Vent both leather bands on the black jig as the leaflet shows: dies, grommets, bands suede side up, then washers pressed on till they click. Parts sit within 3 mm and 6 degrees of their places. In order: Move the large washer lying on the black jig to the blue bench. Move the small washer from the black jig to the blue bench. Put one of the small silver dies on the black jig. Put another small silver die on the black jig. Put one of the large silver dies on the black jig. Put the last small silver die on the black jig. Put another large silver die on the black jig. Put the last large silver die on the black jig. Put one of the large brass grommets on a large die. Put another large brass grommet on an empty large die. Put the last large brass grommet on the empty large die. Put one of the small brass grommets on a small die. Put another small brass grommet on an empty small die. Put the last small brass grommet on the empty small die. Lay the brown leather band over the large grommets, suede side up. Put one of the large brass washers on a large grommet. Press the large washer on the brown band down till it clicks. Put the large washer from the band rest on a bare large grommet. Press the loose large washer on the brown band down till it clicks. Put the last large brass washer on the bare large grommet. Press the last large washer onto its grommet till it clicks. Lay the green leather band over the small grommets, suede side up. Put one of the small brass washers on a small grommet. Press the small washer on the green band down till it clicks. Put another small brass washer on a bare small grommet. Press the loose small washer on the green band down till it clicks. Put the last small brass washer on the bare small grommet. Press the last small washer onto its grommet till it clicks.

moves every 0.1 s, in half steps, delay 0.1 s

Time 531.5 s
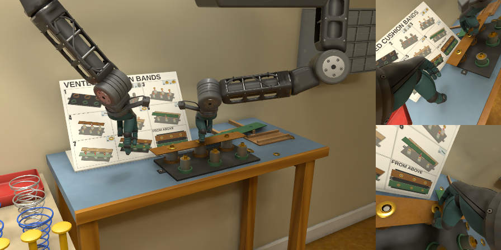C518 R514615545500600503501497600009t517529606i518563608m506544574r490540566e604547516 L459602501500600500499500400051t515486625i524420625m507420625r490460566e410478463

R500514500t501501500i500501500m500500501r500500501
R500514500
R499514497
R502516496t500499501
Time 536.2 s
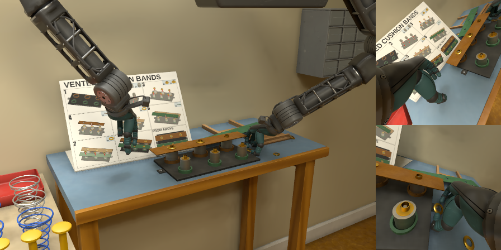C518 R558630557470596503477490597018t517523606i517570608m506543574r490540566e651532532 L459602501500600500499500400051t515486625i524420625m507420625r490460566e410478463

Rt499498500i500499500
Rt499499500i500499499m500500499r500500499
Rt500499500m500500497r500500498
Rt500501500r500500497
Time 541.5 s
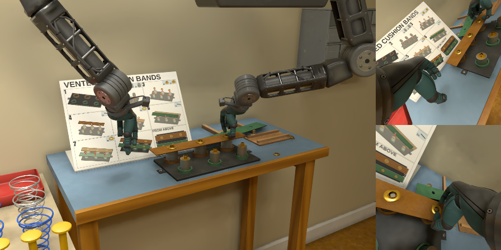C518 R538614559499600503475497597014t517526606i517567608m506543574r490540566e633543532 L459602501500600500499500400051t515486625i524420625m507420625r490460566e410478463

hold
Rt500502500i500498500
Rt500499500
Rt501501499i501496498m500500499r500500499
R500502500t500502500i500500499m500500501r501500500
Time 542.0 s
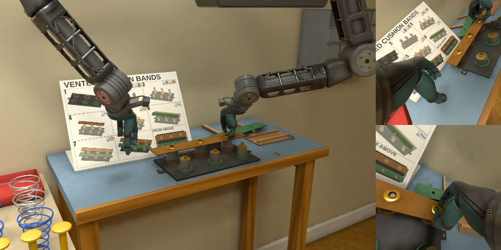C518 R538614559499600503475497597010t517529606i518564608m506543574r490540566e633543532 L459602501500600500499500400051t515486625i524420625m507420625r490460566e410478463

R500510500t500503499i500498499m500500499r500500499
R500514500t500501500i500502501m500500501r500500501
R501514498i500501501
R503514497
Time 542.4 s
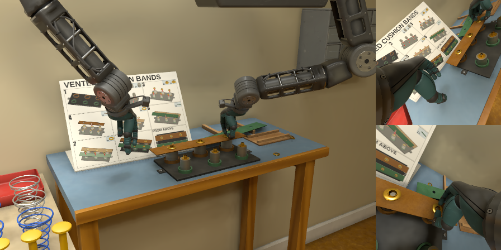C518 R538616559499600503475497597007t517531605i518562607m506543574r490540566e633543531 L459602501500600500499500400051t515486625i524420625m507420625r490460566e410478463

R504518495
R504518495
R504518495i499502502
Rt501501501i500499500m500500499r500500499
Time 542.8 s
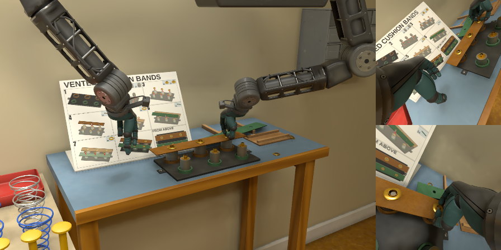C518 R538617559499600504475496597007t517531604i518563606m506543575r490540567e633543531 L459602502500600500499500400051t515486625i524420625m507420625r490460566e410478463

Rt501504500i500496499m500500497r500500497
Rt501506500i501493499
R503510499t501504500i500495500
R503504499t501500501i500499501m500500501r500500501
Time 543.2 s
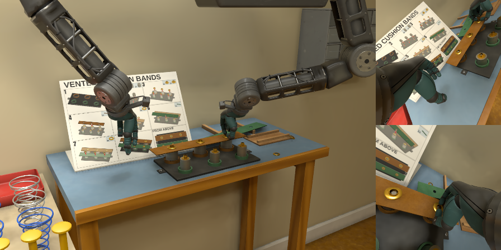C518 R538617559499600504475496597004t517533603i518562605m506543572r490540564e633543531 L459602502500600500499500400051t515486625i524420625m507420625r490460566e410479463

R503496497t500496503i499503502m500500502r500500502
R503484497t500494503i499505502r500500502e506498505
R503476499t500494502e508496506
R500474500e507496503
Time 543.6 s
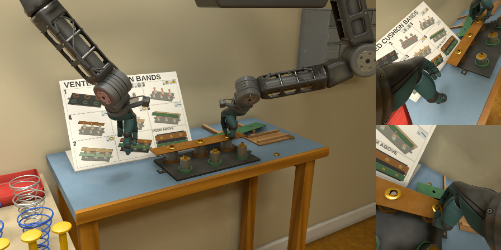C518 R538615559499600503475497597010t517529606i518565607m506543574r490540566e633543531 L459602501500600500499500400051t515486625i524420625m507420625r490460566e410478463

R500480500t500499500m500500501
hold
hold
hold
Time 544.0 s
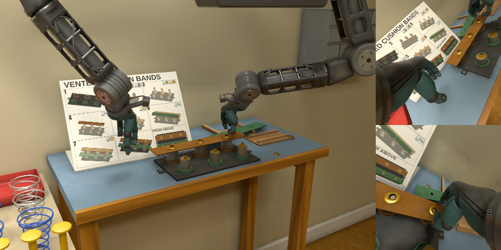C518 R538611559499600503475497597012t517527606i517566608m506543574r490540566e634542532 L459602501500600500499500400051t515486625i524420625m507420625r490460566e410478463

hold
Rt500500501i500501502
Rt501494509i499509511m499501511
Rt502481517i500524517m498515535
Rt501469515i504533513m499537546
Rt499471507i507526504m501557535
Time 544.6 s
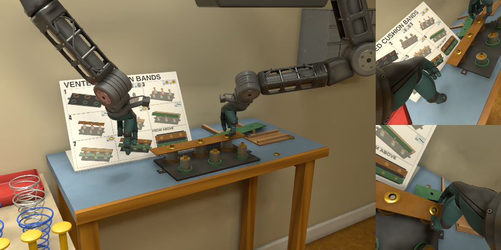C518 R538611559499600503475497597038t519514621i516585624m505550601r490540566e634542532 L459602501500600500499500400051t515486625i524420625m507420625r490460566e410478463

Rt498481500i506513499m501542515
Rt497491499i503504499m501525502
Rt497495499m501511499
hold
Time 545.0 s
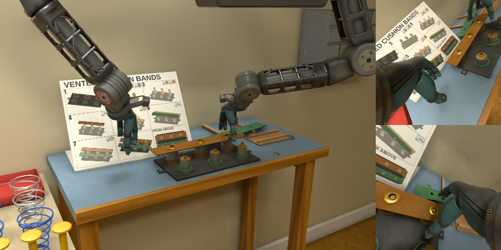C518 R538611559499600503475497597096t516489623i523605625m506602626r490540566e634542532 L459602501500600500499500400051t515486625i524420625m507420625r490460566e410478463

Rm500503500
R501494507500498500500t500511501i500488501m500488500
R505480522500490500500
R515476549500482500500t500513501i500488500m500488500
